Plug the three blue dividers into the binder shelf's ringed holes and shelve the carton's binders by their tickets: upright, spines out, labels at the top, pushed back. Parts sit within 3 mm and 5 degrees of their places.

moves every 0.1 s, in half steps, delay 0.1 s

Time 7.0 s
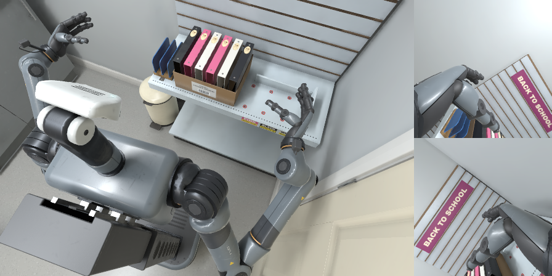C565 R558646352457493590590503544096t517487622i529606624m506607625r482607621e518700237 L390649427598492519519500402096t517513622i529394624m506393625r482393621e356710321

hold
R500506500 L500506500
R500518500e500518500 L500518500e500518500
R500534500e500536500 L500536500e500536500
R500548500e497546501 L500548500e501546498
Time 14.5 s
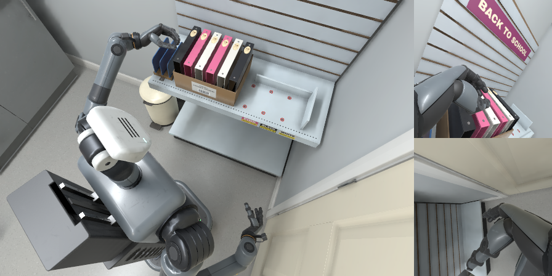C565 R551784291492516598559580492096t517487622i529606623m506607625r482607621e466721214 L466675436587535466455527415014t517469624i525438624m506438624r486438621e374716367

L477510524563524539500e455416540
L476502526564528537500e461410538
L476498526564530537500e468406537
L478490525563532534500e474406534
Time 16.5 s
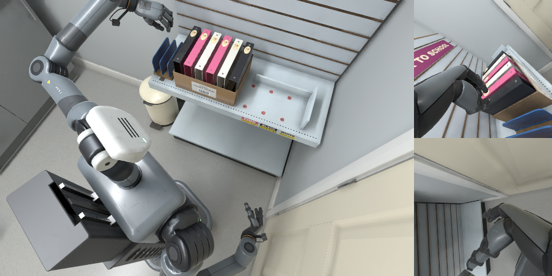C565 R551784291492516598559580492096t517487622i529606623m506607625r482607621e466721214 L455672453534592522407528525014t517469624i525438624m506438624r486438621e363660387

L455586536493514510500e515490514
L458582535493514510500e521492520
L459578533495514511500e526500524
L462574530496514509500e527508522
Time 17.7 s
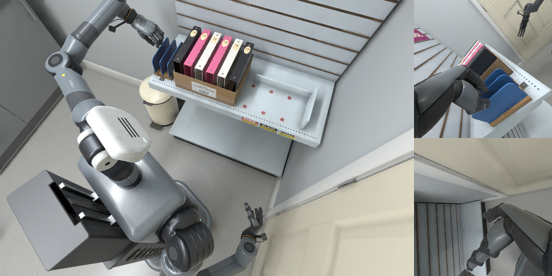C565 R551784291492516598559580492096t517487622i529606623m506607625r482607621e466721214 L438705466524597508411519541014t517469624i525438624m506438624r486438621e372664395

hold
Le501526498
Re500500500 L500500500500502500500e506556501
Le514570503
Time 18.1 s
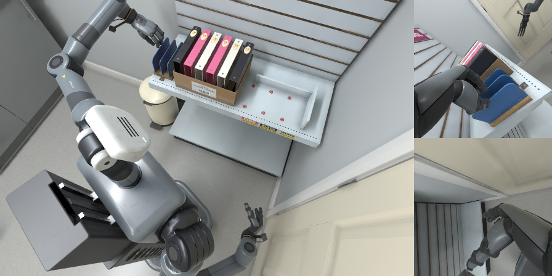C565 R551783291492516598559580492096t517487622i529606623m506607625r482607621e466720214 L438704466524597509411519541014t517469624i525438624m506438624r486438621e372666395

Le520574501
Le528568503
L501500498e535568502
L501502498e541564503
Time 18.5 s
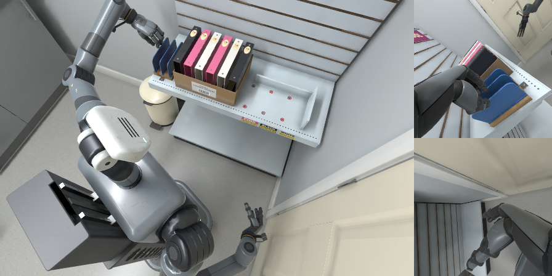C565 R551784291492517598559580492096t517487622i529606623m506607625r482607621e466721214 L438705466524597509411519541014t517469624i525438624m506438624r486438621e376681395

L501502498e546558503
Le532534503
hold
hold
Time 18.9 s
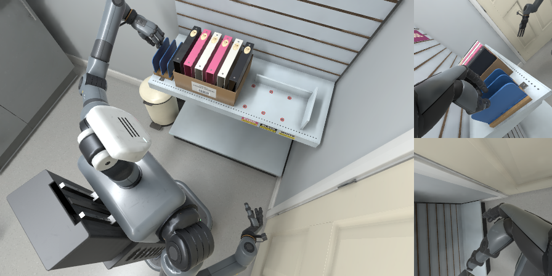C565 R551784291492517598559580492096t517487622i529606623m506607625r482607621e466721214 L438705466524597509411519541014t517469624i525438624m506438624r486438621e384693396

hold
hold
L507514508
L512528513499502502500
L512534513
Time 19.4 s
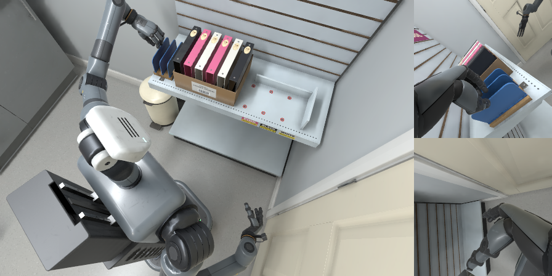C565 R551784291492516598559580492096t517487622i529606623m506607625r482607621e466721214 L438706467524597509411518541014t517469624i525438624m506438624r486438621e385693396

L507534508
L503532504
L500526500
L500514500
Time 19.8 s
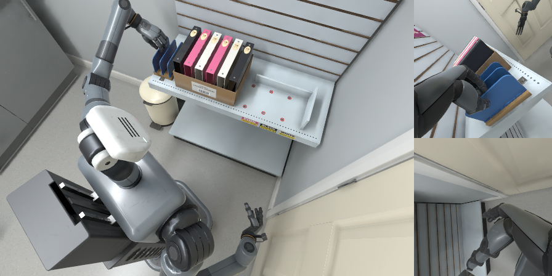C565 R551784291492516598559580492096t517487622i529606623m506607625r482607621e466721214 L440713469523597508411518542014t517469624i525438624m506438624r486438621e387694397

hold
L500500500
hold
Lt500497500i500502500m500503500r500503500
Lt500495500i500504500m500505500r500505500
Lt500495500m500505500r500506500
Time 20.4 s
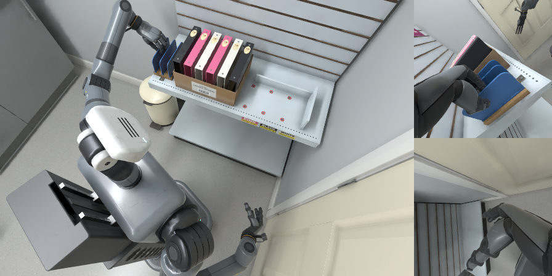C565 R551784291492516598559580492096t517487622i529606623m506607625r482607621e466721214 L440715469523597508411518542013t517468624i525438624m506438625r486438621e387695396

Lt500495500i500504500m500505500r501506500
Lt500495500i500504500m500505500r501506500
Lt500495500i500504500m500505500r500505500
Lt500500499i500504500m500501500r500501499
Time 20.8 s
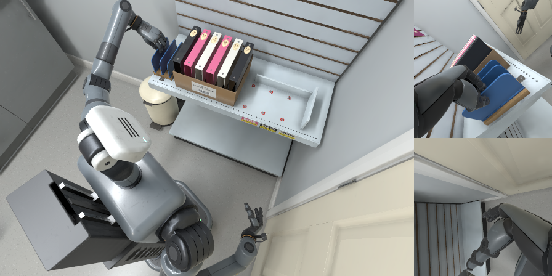C565 R551784291492516598559580492096t517487622i529606623m506607625r482607621e466721214 L440715469523597508411518542003t517463624i524443624m506444625r487445622e387695396

Lt500497499i500502500m500501499r500502499
Lt502483494i500506497m500504497r500504498
Lt504470487i499513494m500508496
L500496500t506462480i499519490m500511494r500506498
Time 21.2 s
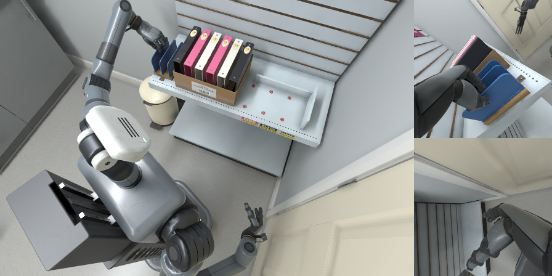C565 R551784291492516598559580492096t517487622i529606623m506607625r482607621e466721214 L440715469523597508411518542000t516463624i524446625m506446624r487446621e387694396

L500480500t506464481
L500458500r501507497
L503430499501502503500e493462514
L505408498502504505500e490442520
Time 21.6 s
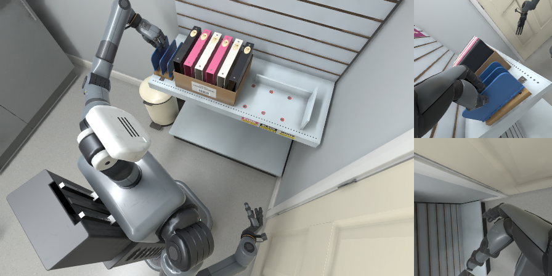C565 R551784291492517598559580492096t517487622i529606623m506607625r482607621e466721214 L440711469523597508411518542000t516460623i524446624m506446624r487446621e387693397

L506394496504506506500r500505498e491428522
L508388497504506506500e495420520
L517388493502506505500e500416518
L530394486502506505500e510426516
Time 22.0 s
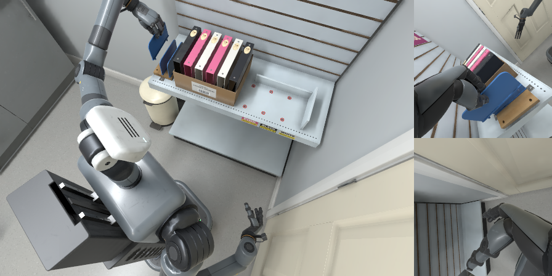C565 R551784291492516598559580492096t517487622i529606623m506607625r482607621e466721214 L441690468519598509412513546000t516460623i524445624m506446624r487448621e385678401

L551412474503506504500e512440513
L573430465503504504500e517460511
L589456457501502503500e525484513
L598474453500502500500e529502513
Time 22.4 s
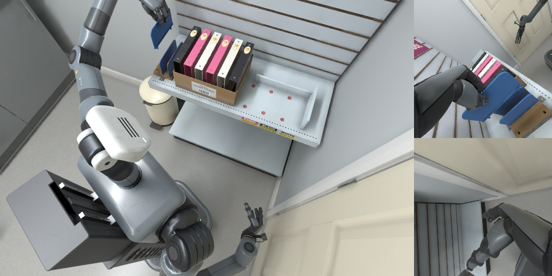C565 R551784291492516598559580492096t517487622i529606623m506607625r482607621e466721214 L451671463515598510413508549000t516460623i524445624m506446624r487448621e388665404

L601490450e527512509
L601498450e530510511
L601500450e537510512
L601500450
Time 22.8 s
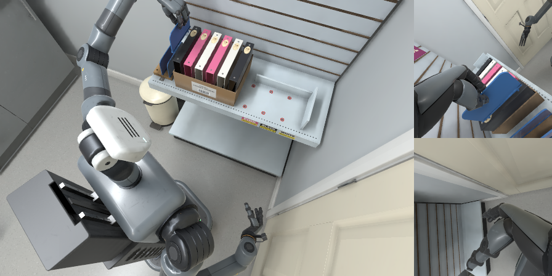C565 R551784291492516598559580492096t517487622i529606623m506607625r482607621e466721214 L472667453515598510414508550000t516460623i524445624m506446624r487448621e395666407

L601500450
L600500452
L600498452500500500500
L599498449
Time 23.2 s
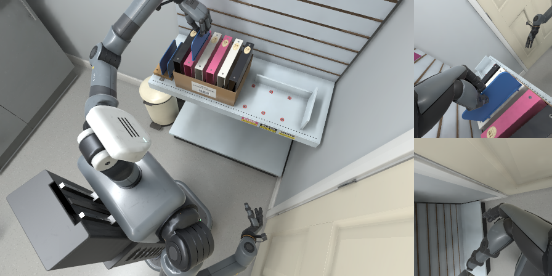C565 R551784291492517598559580492096t517487622i529606623m506607625r482607621e466721214 L494667442515598510414508550000t516460623i524445624m506446624r487448621e405668410

L599500449e572508505
L601500450e578506501
L601500450
L599500449
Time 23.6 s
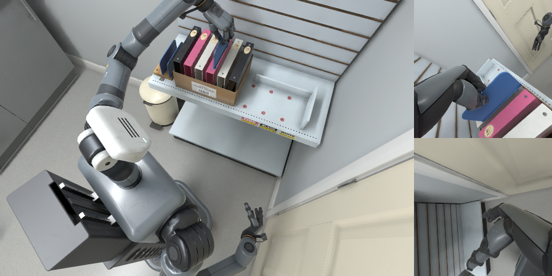C565 R551784291492517598559580492096t517487622i529606623m506607625r482607621e466721214 L515667431515598510414508550000t516460623i524445624m506446624r487448621e421669411

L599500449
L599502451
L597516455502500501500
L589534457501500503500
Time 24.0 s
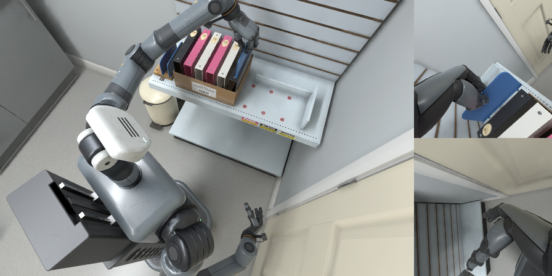C565 R551784291492517598559580492096t517487622i529606623m506607625r482607621e466721214 L537667420515598510414508550000t516460623i524445624m506446624r487448621e438668408

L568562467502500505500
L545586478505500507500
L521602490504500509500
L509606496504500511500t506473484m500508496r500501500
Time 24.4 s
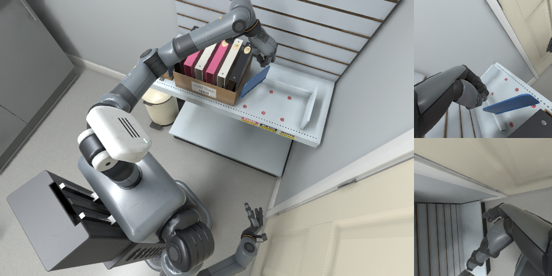C565 R551784291492516598559580492096t517487622i529606623m506607625r482607621e466721214 L552679413511599512413503550000t516453621i524447624m506448623r487452619e449670404

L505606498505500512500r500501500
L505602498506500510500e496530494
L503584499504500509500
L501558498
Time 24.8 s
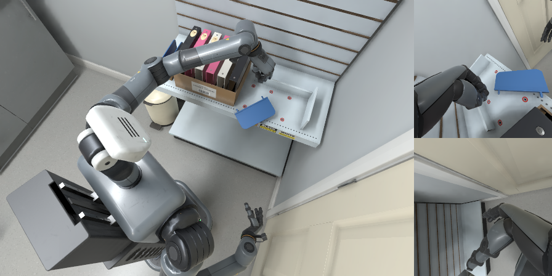C565 R551784291492516598559580492096t517487622i529606623m506607625r482607621e466721214 L554702412502599516414494550000t516453621i524447624m506448623r487453619e450678402

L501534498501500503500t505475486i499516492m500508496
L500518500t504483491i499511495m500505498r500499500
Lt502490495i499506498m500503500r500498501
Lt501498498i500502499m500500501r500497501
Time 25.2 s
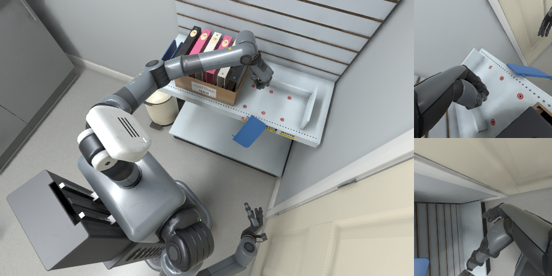C565 R551784291492517598559580492096t517487622i529606623m506607625r482607621e466721214 L554711412500599517414491550000t516453621i524447624m506448623r487453619e450680401

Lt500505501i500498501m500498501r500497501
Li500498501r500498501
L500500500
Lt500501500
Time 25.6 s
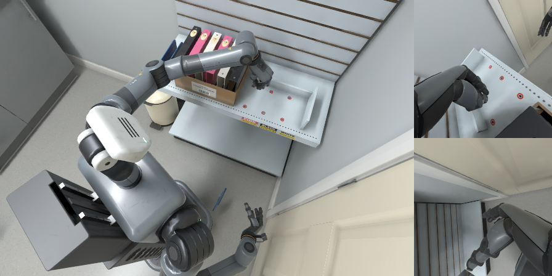C565 R551784291492516598559580492096t517487622i529606623m506607625r482607621e466721214 L554711412500599517414491550000t516457622i524445625m506447625r487450620e450680401

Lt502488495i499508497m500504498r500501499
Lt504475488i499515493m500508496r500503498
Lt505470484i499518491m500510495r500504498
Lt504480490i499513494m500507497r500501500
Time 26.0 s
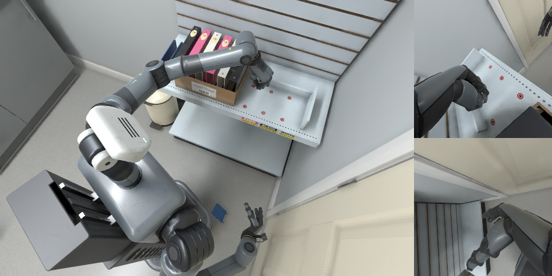C565 R551784291492516598559580492096t517487622i529606623m506607625r482607621e466721214 L554711412500599517414491550000t516454620i524446624m506447624r487450620e450680401

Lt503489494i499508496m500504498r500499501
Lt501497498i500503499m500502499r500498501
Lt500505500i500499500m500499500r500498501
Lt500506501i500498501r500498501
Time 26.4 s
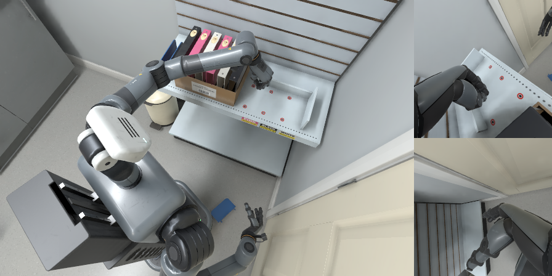C565 R551784291492516598559580492096t517487622i529606623m506607625r482607621e466721214 L554711412500599517414491550000t516453620i524446624m506447624r487451620e450680401

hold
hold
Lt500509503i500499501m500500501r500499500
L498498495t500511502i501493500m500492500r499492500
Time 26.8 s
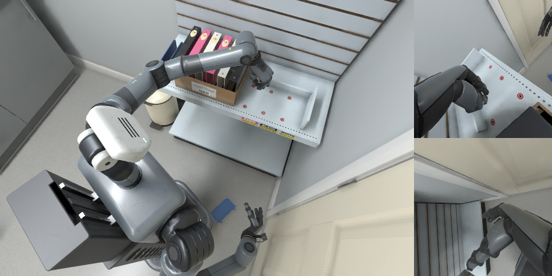C565 R551784291492516598559580492096t517487622i529606623m506607625r482607621e466721214 L554711412500599517414491550000t516458621i524444625m506446624r487449621e450680401

L492496476t500515502i501488500m500486500r499487500
L486494453t500516501i501484500m500484500r498483501
L478492424t501517500i502483500m500485500r498483500
L472492405t501518500i502483500m500484500r498482500
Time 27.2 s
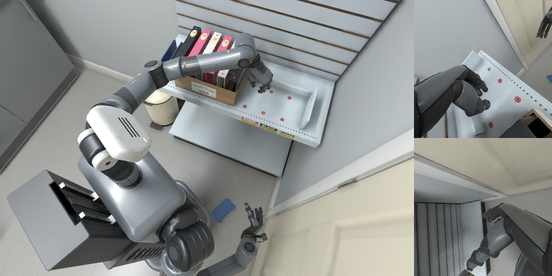C565 R551784291492516598559580492096t517487622i529606623m506607625r482607621e466721214 L553710407500599517414491550024t516473623i525433625m506434625r486437621e448682402

L467496396t501518500i502483500m500482500r498479500
L468506394499502502500t500518501i502483500m500481500r498483501
L471524398499504502500t501515501i502483500m500481500r498483500
L474544404497506501500t500516499i501487500m500482500r499485499
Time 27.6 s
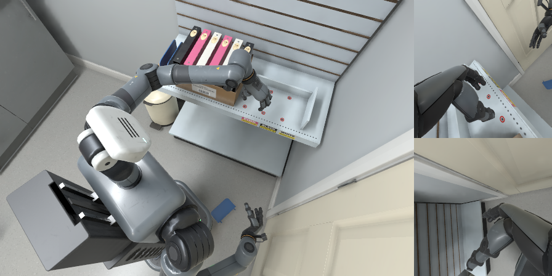C565 R551784291492516598559580492096t517487622i529606623m506607625r482607621e466721214 L546710386500598517414491550067t517495624i527411626m506413625r484413622e442687402

L478564415496506500500i501492499r499488499
L481578426496508500500i500496498r499491500
L486588435496508500500
L488594440496508500500
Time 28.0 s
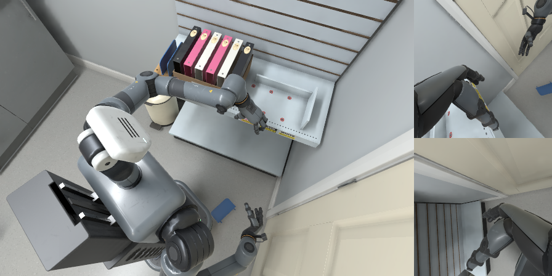C565 R551784291492516598559580492096t517487622i529606623m506607625r482607621e466721214 L541722367501599515416492554096t517510623i529398625m506395625r482397621e439695399

L488596445497508501500
L488596445497510501500
L488594445496510500500
L489594443496508498500
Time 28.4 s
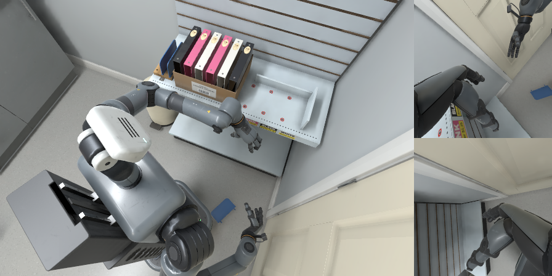C565 R551784291492517598559580492096t517487622i529606623m506607625r482607621e466721214 L538743355501599513420493559096t516511622i528400625m506395625r482395621e436705394

L489594443496508498500
L487594442496508500500
L486596444496508500500
L488596445496508498500
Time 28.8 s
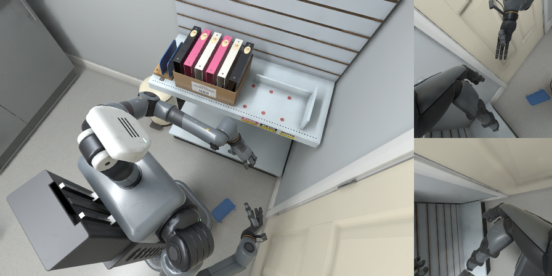C565 R551784291492517598559580492096t517487622i529606623m506607625r482607621e466721214 L536763343502600510424495565096t516511622i528400625m506395625r482395621e435713387

L488594445496508498500
L489592443496508498500
L486594444496510498500
L486594444496510500500
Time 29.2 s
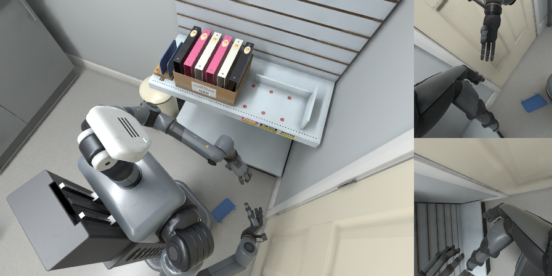C565 R551784291492517598559580492096t517487622i529606623m506607625r482607621e466721214 L534784330503600507428497569096t516511622i528400625m506395625r482395621e435720379

L488592445497508501500
L489582450498506499500
L492564462498506499500
L495542475498504499500
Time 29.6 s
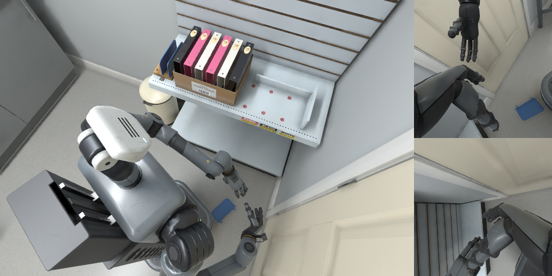C565 R551784291492517598559580492096t517487622i529606623m506607625r482607621e466721214 L531803319503600504433499574096t516511622i528400625m506395625r482395621e438725369

L497520487
hold
hold
hold
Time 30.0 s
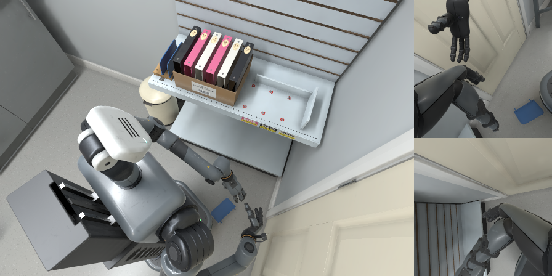C565 R551784291492516598559580492096t517487622i529606623m506607625r482607621e466721214 L530809315503600504434499575096t516511622i528400625m506395625r482395621e439727365

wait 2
R500504500 L500504500
R500510500e500512500 L500510500e502508505
R500518500e500520500 L500516500e502518505
R500524500e498526499 L499524502e498526504
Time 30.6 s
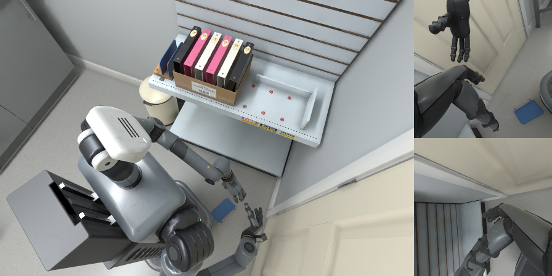C565 R551785291492516598559580492096t517487622i529606623m506607625r482607621e466722214 L530810315503600504434499575096t516511622i528400625m506395625r482395621e439727365

R500528500e500530500 L500530500e498530499
R500536500e500536500 L500536500e500538500
R500542500e500542500 L500540500e500542500
R500548500e502544501 L500548500e500544500
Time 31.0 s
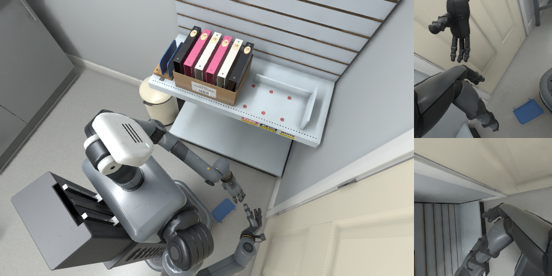C565 R551791291492516598559580492096t517487622i529606623m506607625r482607621e466728214 L530816315503600504434499575096t516511622i528400625m506395625r482395621e439734366

R500552500e503546504 L500554500e502544496
R500548500e501544503 L500548500e502544496
R500544500e501544503 L500544500e500542500
R500542500e500542500 L500542500e500542500
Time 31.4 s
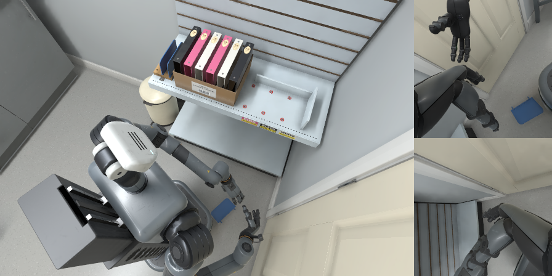C565 R551802291492516598559580492096t517487622i529606623m506607625r482607621e466738215 L530827315503600503434499575096t516511622i528400625m506395625r482395621e440743365

R500540500e501542498 L500542500e500542500
R500540500e501542498 L500540500e499542502
R500542500e500542500 L500542500e499542502
R500544500e500542500 L500544500e500542500
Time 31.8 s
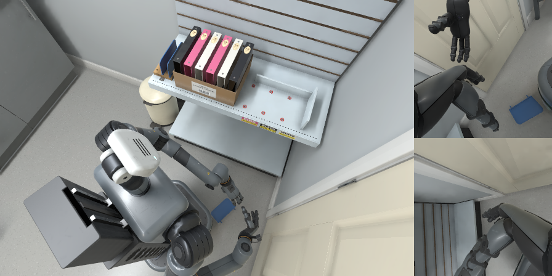C565 R551811291492516598559580492096t517487622i529606623m506607625r482607621e466747215 L530836315503600504434499575096t516511622i528400625m506395625r482395621e440752365

R500542500e500542500 L500542500e498542499
R500542500e500542500 L500540500e498542499
R500540500e500542500 L500540500e499542502
R500542500e500544500 L500544500e500542500
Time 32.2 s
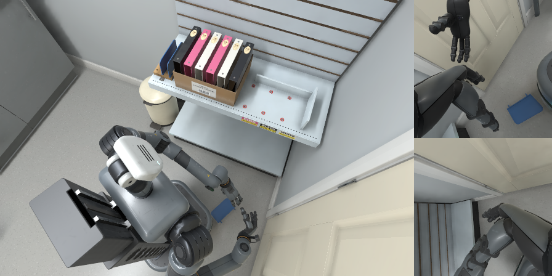C565 R551820291492516598559580492096t517487622i529606623m506607625r482607621e466756215 L530845315503600504434499575096t516511622i528400625m506395625r482395621e440761365

R500542500e500542500 L500542500e500542500
R500542500e500542500 L498540499e497542501
R500544500e500542500 L500542500e500542500
R500542500e500542500 L500544500e500542500
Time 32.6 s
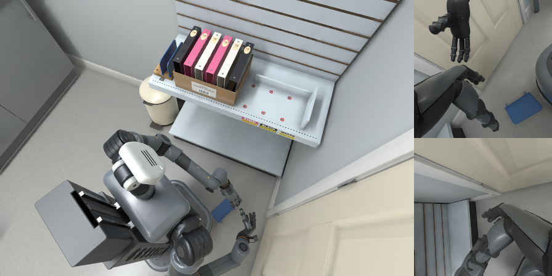C565 R551829291492516598559580492096t517487622i529606623m506607625r482607621e466766215 L530854315503600504434499575096t516511622i528400625m506395625r482395621e440770365

R499540502e500542500 L500542500e500542500
R500540500e498542499 L500540500e499542502
R500544500e500542500 L500542500e500542500
R500542500e500542500 L500542500e500542500
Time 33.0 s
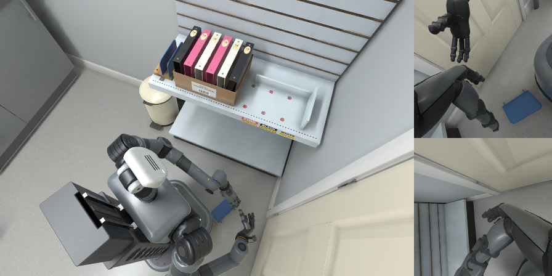C565 R551838291492516598559580492096t517487622i529606623m506607625r482607621e466775215 L530864315503600504434499575096t516511622i528400625m506395625r482395621e440780365

R500540500e500540500 L500540500e497542501
R500542500e500542500 L500542500e500542500
R500540500e500542500 L500542500e500542500
R500542500e500542500 L500542500e500542500
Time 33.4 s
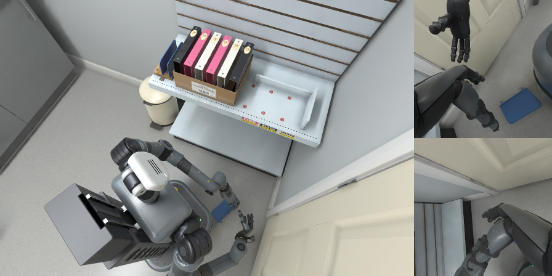C565 R551848291492516598559580492096t517487622i529606623m506607625r482607621e466784215 L530873315503600504434499575096t516511622i528400625m506395625r482395621e440789365

R500540500e499540497 L500540500e499542502
R500540500e501542498 L500540500e499542502
R500544500e500542500 L500544500e500544500
R500544500e499544502 L499544502e498544499
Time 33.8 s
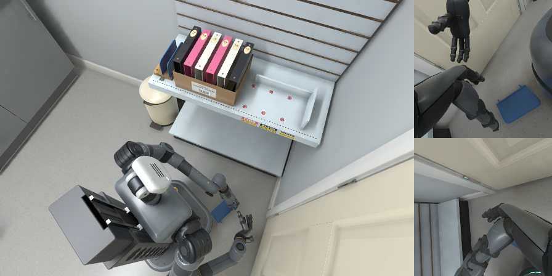C565 R551856291492516598559580492096t517487622i529606623m506607625r482607621e466793215 L530882315503600504434499575096t516511622i528400625m506395625r482395621e440798365

R500544500e499544502 L500544500e498544499
R500544500e500542500 L500542500e500542500
R500540500e501540498 L500540500e499540502
R500540500e500540500 L500540500e500540500
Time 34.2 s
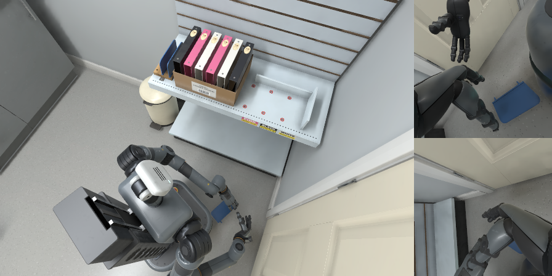C565 R551866291492516598559580492096t517487622i529606623m506607625r482607621e466802215 L530891315503600504434499575096t516511622i528400625m506395625r482395621e440807365

R500538500e498540499 L500540500e500540500
R500540500e500540500 L500540500e500542500
R500540500e500540500 L500540500e499542502
R500540500e498540499 L500538500e499542502
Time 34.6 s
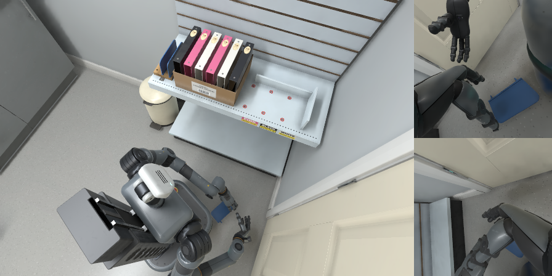C565 R551874291492516598559580492096t517487622i529606623m506607625r482607621e466811215 L530900315503600504434499575096t516511622i528400625m506395625r482395621e440816365

R500534500e497538496 L500534500e498542504
R500526500e498534495 L500528500e497538505
R500520500e499524497 L500520500e498526504
R500514500e500514500 L500512500e499514502
